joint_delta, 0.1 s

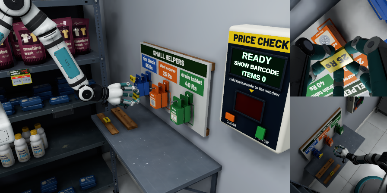R joints 10 32 127 -3 -51 3, 694 -95 221, 95 -11 -31, 30 -6 95, 25, tips 0 -23 145, 27 -9 146, 11 16 144, -11 16 144, -29 -9 146. Torso joints 735. Base. Camera 119 -956 663, 54 74 -40, 80 -60 -3

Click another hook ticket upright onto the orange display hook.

R512535481504394484485t500514493i477505489m496486493r501489495l523505489
